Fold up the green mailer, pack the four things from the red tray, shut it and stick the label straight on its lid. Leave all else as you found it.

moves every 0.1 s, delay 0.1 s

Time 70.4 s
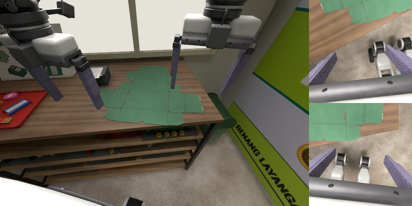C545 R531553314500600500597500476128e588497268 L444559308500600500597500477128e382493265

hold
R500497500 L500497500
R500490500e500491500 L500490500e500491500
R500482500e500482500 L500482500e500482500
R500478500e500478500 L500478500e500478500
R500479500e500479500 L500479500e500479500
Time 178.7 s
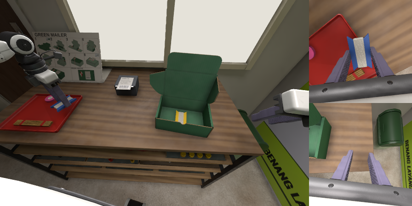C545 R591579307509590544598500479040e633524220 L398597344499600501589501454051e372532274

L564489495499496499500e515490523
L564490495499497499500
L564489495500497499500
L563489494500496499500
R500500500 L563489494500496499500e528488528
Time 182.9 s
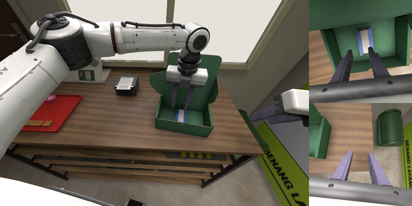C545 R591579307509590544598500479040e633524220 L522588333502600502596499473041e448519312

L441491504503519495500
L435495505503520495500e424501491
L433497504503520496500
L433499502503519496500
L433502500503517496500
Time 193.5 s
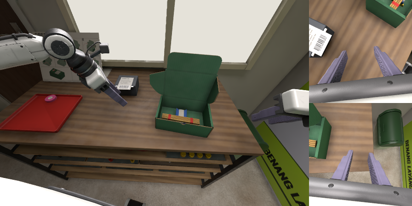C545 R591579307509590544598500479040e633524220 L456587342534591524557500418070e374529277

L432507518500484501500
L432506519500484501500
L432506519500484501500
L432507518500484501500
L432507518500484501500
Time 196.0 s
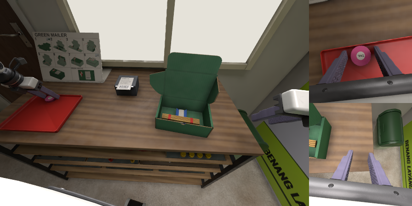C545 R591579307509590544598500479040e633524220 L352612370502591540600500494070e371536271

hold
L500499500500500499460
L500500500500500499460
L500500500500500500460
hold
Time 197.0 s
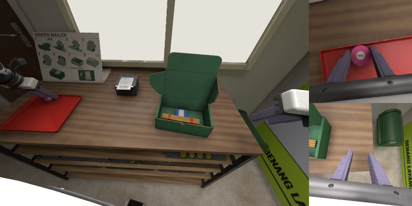C545 R591579307509590544598500479040e633524220 L351612370503591541600500494052e371536272

L500500500500500500490
hold
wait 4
L503482500
L508466498
L525467493
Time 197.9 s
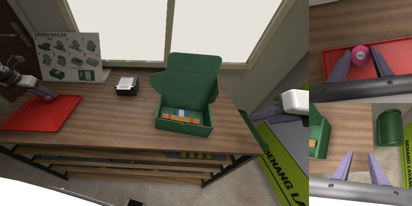C545 R591579307509590544598500479040e633524220 L353604369503591541600500494052e370535269

L543479488500501500500
L556487485
L563490483499502499500
L566491482499502499500
L567492482499502499500
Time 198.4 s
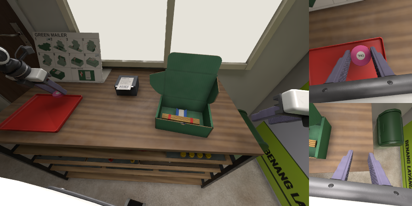C545 R591579307509590543598500479040e633524220 L383596361502591541600501492052e366536260

L566492482
L567492482499502499500
L567493481499502499500
Re499500500 L566492482500502499500e508490520
L566492482500502499500
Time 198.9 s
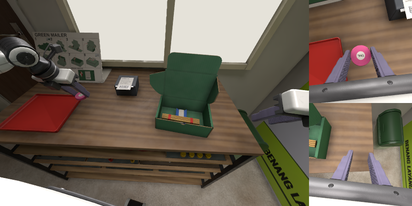C545 R591579307509590544598500479040e633524220 L419591352504591541599501490052e368533266

L566491482499502499500
L566493481
L565492483499502499500e528481539
L565492483e534478540
L566492485500502499500e540478540
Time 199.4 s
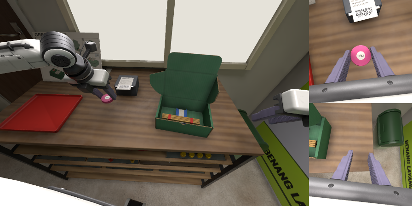C545 R591579307509590544598500479040e633523220 L454586342505591540599500487052e382523286

L566493489
L567495494500502499500
L567497499500503499500
L567498503e561490528
L568498504500502499500e564491522
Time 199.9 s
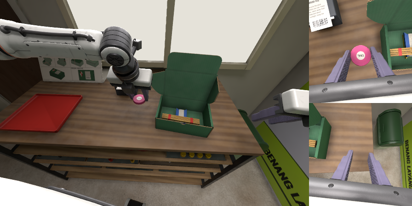C545 R591579307509590544598500479040e633523220 L491584340506592540599500484052e412515306

L568498505500503499500e564495516
L566499506e562499510
L564501505501502499500e560502505
L557503503501502499500
L547505501
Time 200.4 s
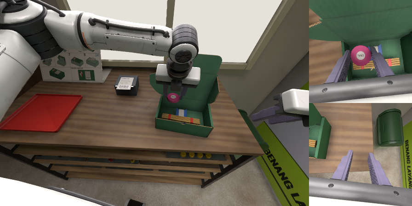C545 R591579307509590544598500479040e633523220 L526584341507592539598500481052e446515311

L527504501
hold
hold
hold
hold
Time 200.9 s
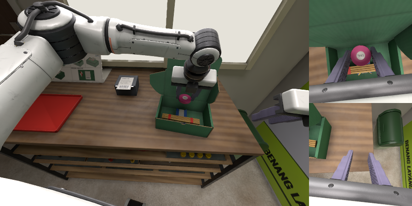C545 R591579307509590544598500479040e633523220 L533585341508591540598500480052e453516310

L500500500
L500509500
L500526500
L500537500e503515503
L500537500
L500530500
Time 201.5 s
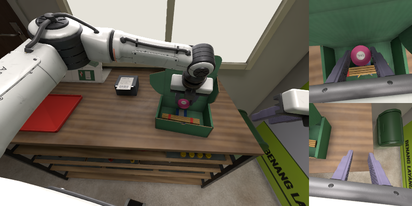C545 R591579307509590544598500479040e633523220 L533597341508591540598500480052e454522312

L500523500
L500514501500500500514
L500506500
hold
hold
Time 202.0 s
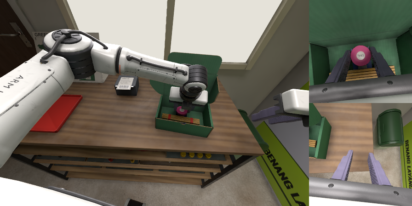C545 R591579307509590544598500479040e633524220 L533606342508591540598500480065e455526312

hold
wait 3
L497479495
R497500501 L494459490500500500460e489476498
R479502504 L488456490500501498460e480474498
R461505507e490485534 L480464493499502496460e466481499
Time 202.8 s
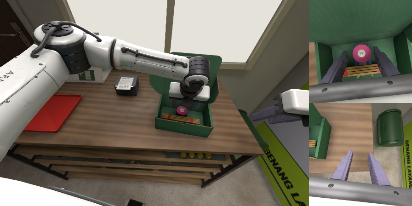C545 R590579307509589544598500479040e632522223 L531594339509591540598499480066e449519312

R452506510e485483542 L467476500497505491460e441494500
R451505510e481485544 L456485505496507485465e418506496
R453507509500499500500e479490543 L450490507496508483500
R458509510e478492539 L449491506496508483500
R469516511 L449491506496508483500
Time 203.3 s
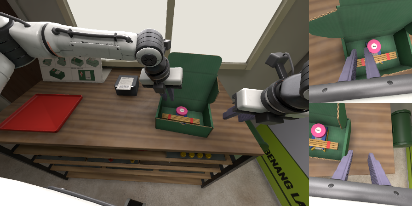C545 R565583312510590543598499480040e621515247 L510583340534588533592476470000e408522306

R480522512 L450491508497507484500
R491525513 L457493514497506486500
R498526512500500501460 L467495522498505489500
R501527512 L480499533499503494500
R503525511 L492502540
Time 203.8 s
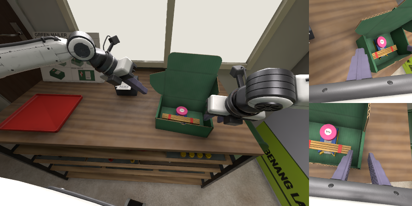C545 R557595319509590543598500480040e616521256 L487580348560577524578451462000e385532291

R502515507 L502503539e520497518
Re499499501 L509502531e521497518
R500501500 L520500517e520498516
L527501502
L521500485
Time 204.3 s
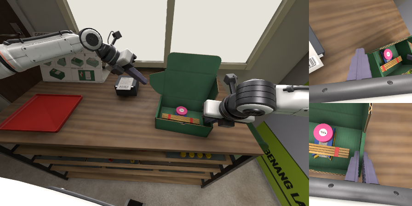C545 R558601321509590543598500480009e616522257 L493581363560577522578450461000e395532300

R499501500 L512499472502500500500
L513500465503500500500
L517500465503500500500
L522500470502499502500
L526499477502497505500e519487512
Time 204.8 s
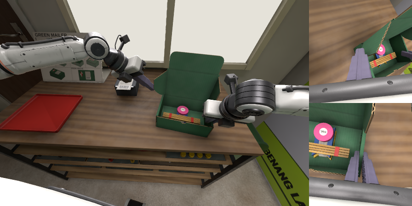C545 R558601321510590543598499478009e616522257 L500581349558577527579454460000e394530299

L530500484504495508500e531481518
L532500493507494510500
L532500503507494511500
L530500511506494510500
L525500520504495507500
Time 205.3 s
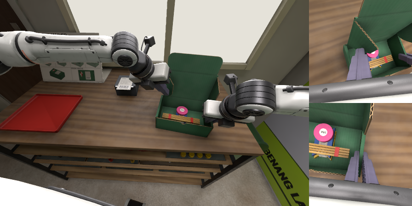C545 R558601321510590543598500479009e616522257 L516580345541582540590472465000e417520309

L520500525502497504500
L511501517
L503500507
R498501499500498500500 L500499502501500500500
L500500501
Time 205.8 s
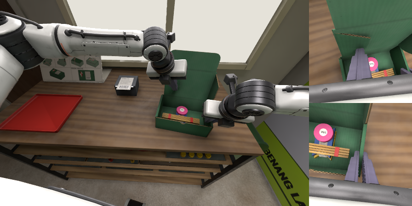C545 R558601321510590543598500479009e616522257 L523580352535583543592478468000e426520311

hold
hold
L493500488500500499500e491496497
L487499475499501499500e482495495
L485498470499501499500e480496494
